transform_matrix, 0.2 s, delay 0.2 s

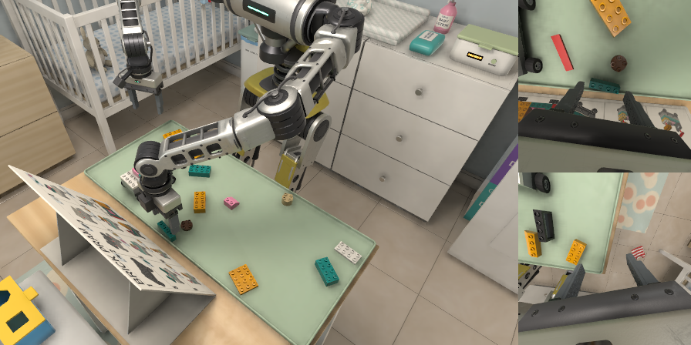R 350 -245 113, 0 0 -100, 50 -87 0, 76. L 549 127 61, 0 0 -100, 1 100 0, 72. Base. Camera 789 657 787, -52 -48 -71, -71 71 4
right matrix: 0.868 0.496 0.002 0.350 0.496 -0.868 -0.003 -0.245 0.000 0.004 -1.000 0.113; gripper: 0.076
left matrix: -1.000 0.014 -0.005 0.549 0.014 1.000 -0.004 0.127 0.005 -0.004 -1.000 0.061; gripper: 0.072
base: 0.000 0.000 0.000

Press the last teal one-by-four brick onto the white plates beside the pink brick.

left matrix: -0.999 0.040 0.001 0.549 0.040 0.999 0.002 0.127 -0.001 0.002 -1.000 0.052
